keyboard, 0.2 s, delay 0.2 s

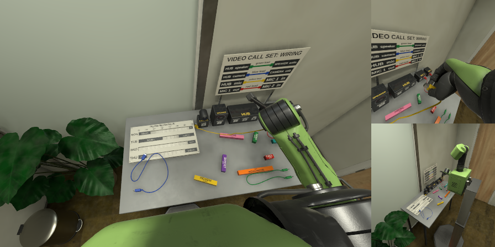R 301 470 339, 0 95 30, 84 -17 52, 7, tips 14 35 124, 23 57 125, 5 57 125, -10 43 55. Base. Head -9 57. Camera 845, 0 84 54, 100 0 0

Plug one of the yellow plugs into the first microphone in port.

> a1 w1 x7 B 0 0 -4.2
